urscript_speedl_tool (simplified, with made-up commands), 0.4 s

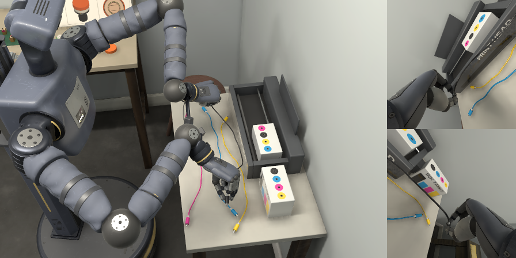R 67 1054 648, 3 88 -48, 99 -10 -13, 1, tips 15 35 124, 16 58 126, 7 44 64, -10 42 58, -22 42 52. L 29 1054 1033, 5 87 49, -97 15 -17, 0, tips 15 -36 125, 16 -58 127, 6 -44 64, -10 -42 58, -22 -42 52. Base. Camera 1190, -2 76 65, 100 3 0

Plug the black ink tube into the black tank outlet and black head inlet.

right: speedl(in_tool([0.027, 0.077, -0.078, 0.05, 0.62, 0.23]), a=5)
right: rq_move(255)
right: set_thumb([0.000, 0.000, 0.000])
right: set_index([0.000, 0.000, 0.000])
right: set_middle([0.000, 0.000, 0.000])
right: set_ring([0.000, 0.000, 0.000])
right: set_little([0.000, 0.000, 0.000])
left: speedl(in_tool([0.038, -0.085, -0.078, -0.06, 0.59, -0.36]), a=5)
left: rq_move(255)
left: set_thumb([0.000, 0.000, 0.000])
left: set_index([0.000, 0.000, 0.000])
left: set_middle([0.000, 0.000, 0.000])
left: set_ring([0.000, 0.000, 0.000])
left: set_little([0.000, 0.000, 0.000])
set_base([0.000, 0.000, 0.000])
